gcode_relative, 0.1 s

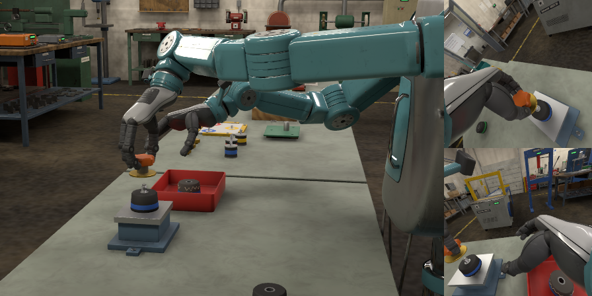R 610 -46 147, 20 77 -61, 97 -25 0, 72, tips 15 3 124, 21 90 126, 4 90 125. L 612 122 165, -1 0 -100, -38 -92 0, 37, tips 16 -20 125, 21 -71 125, 4 -71 126. Base. Camera 240 1224 459, 19 -96 -23, -98 -19 1

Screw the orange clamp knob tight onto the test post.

T1 G91 G1 X0.0 Y0.0 Z0.0 A0.0 B0.0 C0.0 S71.8
T2 G91 G1 X0.2 Y-0.5 Z-5.6 A0.2 B0.1 C0.2 S21.5
